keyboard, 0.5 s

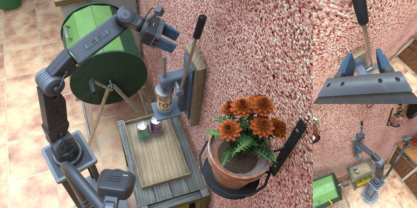R 39 800 838, 88 42 -22, -21 -7 -98, 56. Camera 1593, -2 81 58, 100 2 0

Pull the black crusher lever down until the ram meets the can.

> d66 r61 s19 q8 l4
